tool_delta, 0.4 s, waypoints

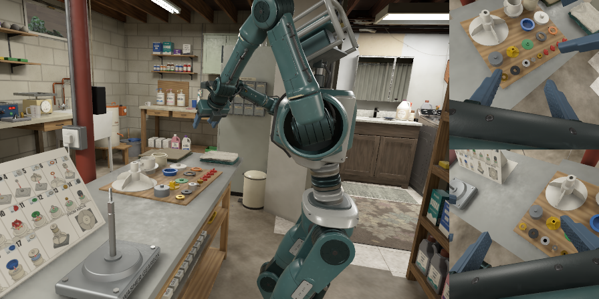R -80 156 1257, -62 71 -34, -47 0 88, 110. L -69 161 1107, -33 71 62, 88 0 47, 68. Base. Camera 507, 1 22 97, 100 -5 0

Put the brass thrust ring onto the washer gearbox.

R505527470 L477492598 B500500500
